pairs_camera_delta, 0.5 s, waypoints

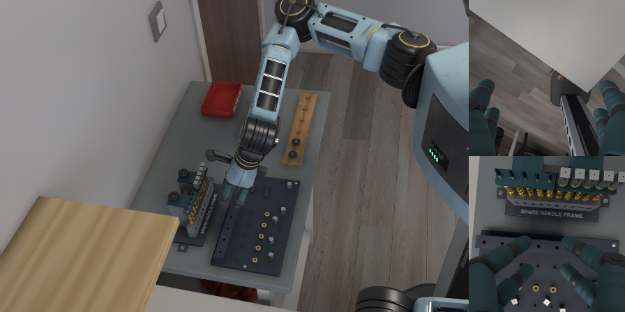R -7 90 1248, -26 61 75, 17 -74 66, 32, tips 19 -24 130, 19 24 131, -19 24 131, -19 -24 131. L 191 338 737, 11 67 73, -35 -66 66, 112, tips 19 66 131, 19 -66 131, -19 -66 131, -19 66 131. Base. Camera 1072, -11 -68 -73

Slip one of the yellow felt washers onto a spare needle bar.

R: position x=+36 y=+16 z=+8 rotation rx=-6.8 ry=-36.9 rz=-31.1 grip=-1 index index_x=+0 index_y=+0 index_z=+0 middle middle_x=+0 middle_y=+0 middle_z=+0 ring ring_x=+0 ring_y=+0 ring_z=+0 | L: position x=+0 y=+0 z=+0 rotation rx=-0.1 ry=-0.1 rz=+0.0 | base forward=+0 left=+0 turn_left=+0.0
